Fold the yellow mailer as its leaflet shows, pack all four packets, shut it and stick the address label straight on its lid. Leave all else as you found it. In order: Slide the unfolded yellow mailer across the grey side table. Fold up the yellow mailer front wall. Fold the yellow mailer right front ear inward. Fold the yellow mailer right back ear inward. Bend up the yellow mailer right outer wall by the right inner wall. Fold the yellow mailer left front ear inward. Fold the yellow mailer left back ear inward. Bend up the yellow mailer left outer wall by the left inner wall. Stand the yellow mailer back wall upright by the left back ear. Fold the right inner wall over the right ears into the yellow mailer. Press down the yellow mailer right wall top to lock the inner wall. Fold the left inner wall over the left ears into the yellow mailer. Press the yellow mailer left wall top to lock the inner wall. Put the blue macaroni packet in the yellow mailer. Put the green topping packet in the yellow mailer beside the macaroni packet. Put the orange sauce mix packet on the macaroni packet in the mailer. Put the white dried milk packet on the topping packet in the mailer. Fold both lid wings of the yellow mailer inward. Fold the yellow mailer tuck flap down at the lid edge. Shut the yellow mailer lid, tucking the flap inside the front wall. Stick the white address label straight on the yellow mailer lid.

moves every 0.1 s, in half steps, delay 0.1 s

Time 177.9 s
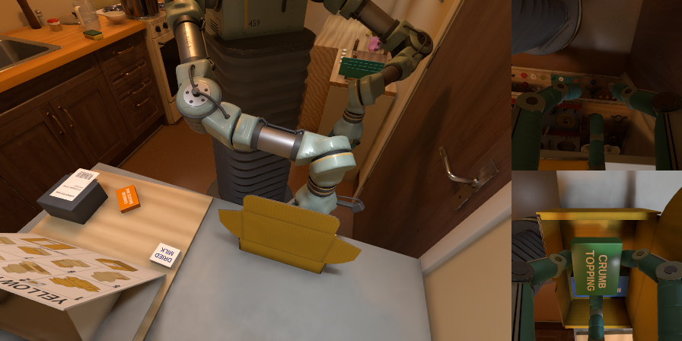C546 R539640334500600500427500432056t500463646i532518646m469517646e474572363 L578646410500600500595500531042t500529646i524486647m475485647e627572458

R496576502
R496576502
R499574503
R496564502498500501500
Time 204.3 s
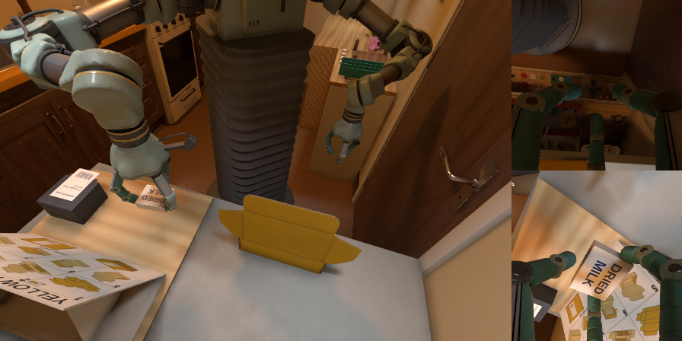C546 R454603329500600499482499402062t500465645i537518646m463517646e398549373 L578646410500600500595500531042t500529646i524486647m475485647e627572458

R628484590502486499500
R630492590502486499500e576514454
R631496587502486499500e588516451
R635498577500486500500e608518447
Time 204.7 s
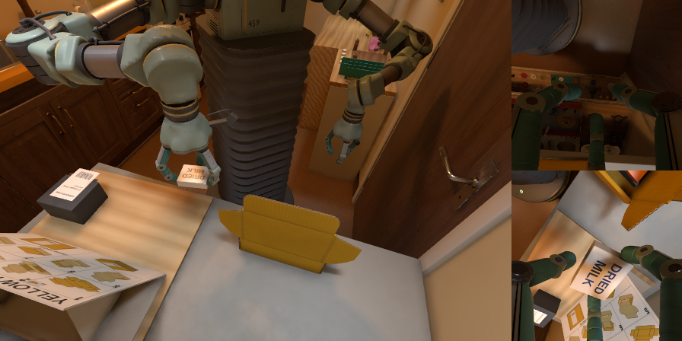C546 R473600342500600500490500401062t500465645i537518646m463517646e406549368 L578646410500600500595500531042t500529646i524486647m475485647e627572458

R642496561500484500500
R649496536500484500500
R652496511500484500500
R652496485500486500500e651512462
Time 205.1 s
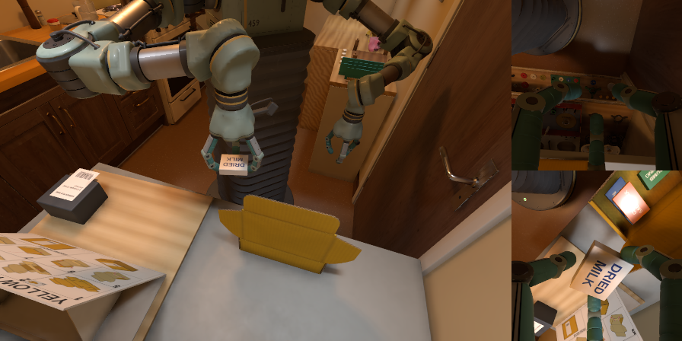C546 R494600350499600500498500400062t500465645i537518646m463517646e422551360 L578646410500600500595500531042t500529646i524486647m475485647e627572458

R650498465499486498500
R647502453499486498500
R641510449499486498500
R629534451499484498500
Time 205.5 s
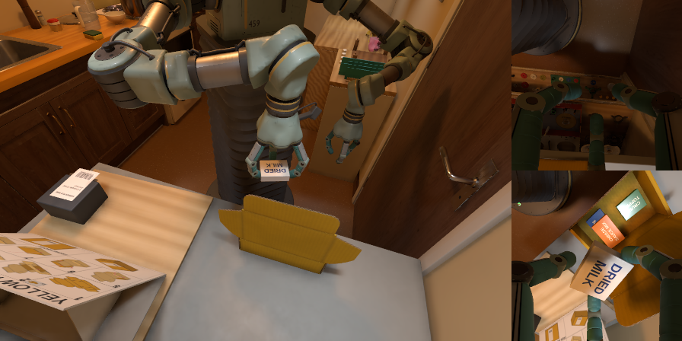C546 R517600345499600501505501400062t500465645i537518646m463517646e445552355 L578646410500600500595500531042t500529646i524486647m475485647e627572458

R612566456499484498500e629560521
R582602469499484498500e600586533
R550628480497486499500e571602540
R524642490497486499500e544604545
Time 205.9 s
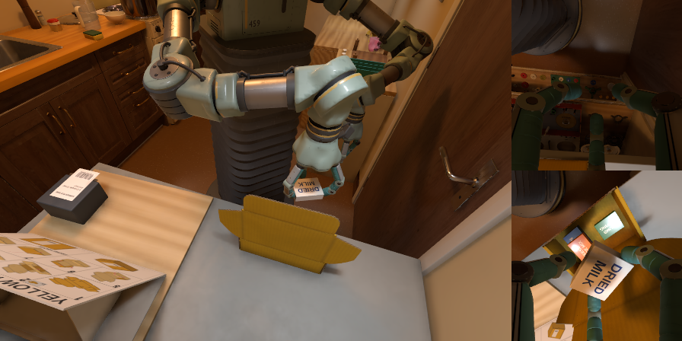C546 R533608339500600501512501401062t500465645i537518646m463517646e465558356 L578646410500600500595500531042t500529646i524486647m475485647e627572458

R506644498497486499500e529600544
R498636501497486499500
R494622502498488501500
R497584503
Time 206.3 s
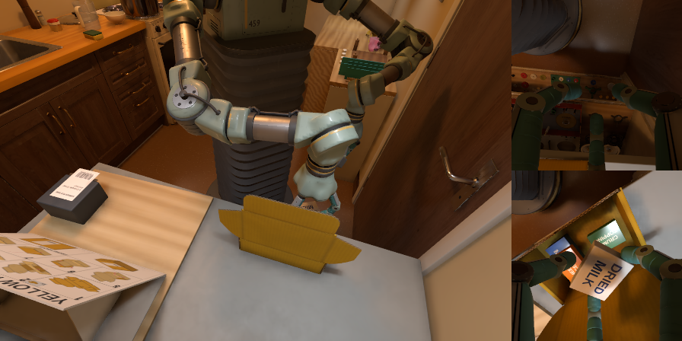C546 R536631338500600500520500402062t500465645i537518646m463517646e470573363 L578646410500600500595500531042t500529646i524486647m475485647e627572458

R496548502
R496518502499498498500
hold
hold
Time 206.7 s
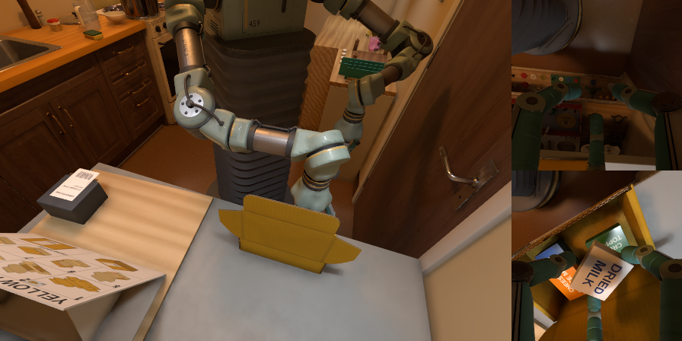C546 R536640338499600500523500403062t500465645i537518646m463517646e471579366 L578646410500600500595500531042t500529646i524486647m475485647e627572458

hold
hold
R499496503
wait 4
R496520502
